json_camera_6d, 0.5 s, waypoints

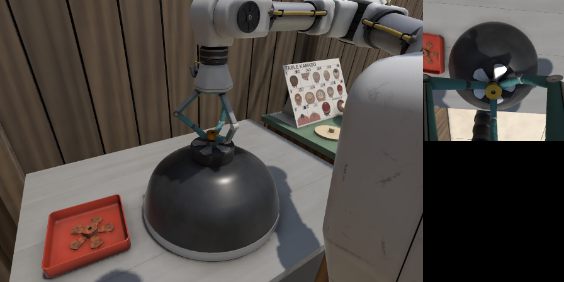R 3 12 598, -1 88 48, 100 -3 8, 26, tips 0 -19 166, 17 9 166, -17 10 166. Base. Camera 487, 1 -87 -49
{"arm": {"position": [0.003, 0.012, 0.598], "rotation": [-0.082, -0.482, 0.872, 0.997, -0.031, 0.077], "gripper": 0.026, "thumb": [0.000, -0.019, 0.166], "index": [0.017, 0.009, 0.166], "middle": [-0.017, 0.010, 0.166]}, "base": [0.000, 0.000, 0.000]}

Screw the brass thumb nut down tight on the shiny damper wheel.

{"arm": {"position": [0.003, 0.011, 0.598], "rotation": [0.815, -0.277, 0.509, 0.579, 0.404, -0.708], "gripper": 0.011, "thumb": [0.000, -0.009, 0.160], "index": [0.004, 0.002, 0.159], "middle": [-0.004, 0.002, 0.160]}, "base": [0.000, 0.000, 0.000]}
